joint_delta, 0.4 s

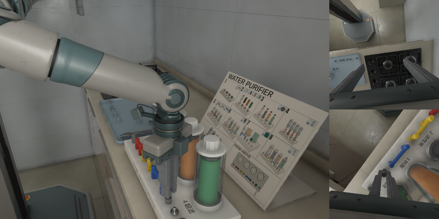R joints 76 86 -100 84 -88 67 -122, 437 -712 88, 0 0 -100, 87 49 0, 15. L joints 124 77 -90 126 -63 112 -125, 381 413 452, 0 0 -100, 0 100 0, 128. Torso joints 785. Base. Camera 239 -1180 532, 34 85 -40, 93 -38 -1

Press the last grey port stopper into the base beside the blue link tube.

R488493494493502482500485 B500500500
